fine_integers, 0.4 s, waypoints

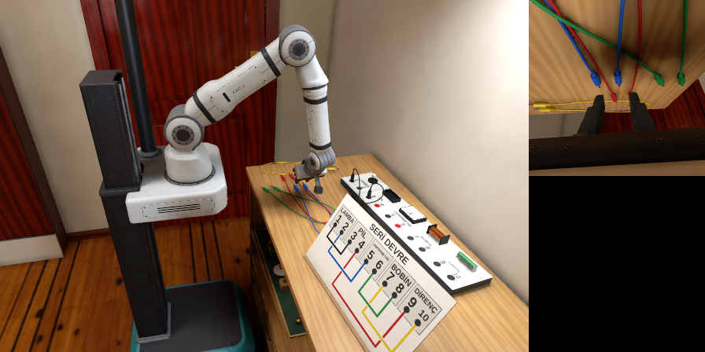R 478 89 73, -5 64 -77, -100 -10 -1, 32. Base. Camera 85 -1037 817, 18 83 -53, 98 -20 2
47759,8916,7346,-19161,17354,6845,3246,0,0,0

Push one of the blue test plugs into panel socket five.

47593,8834,6318,-19123,17393,7034,3246,16,0,0
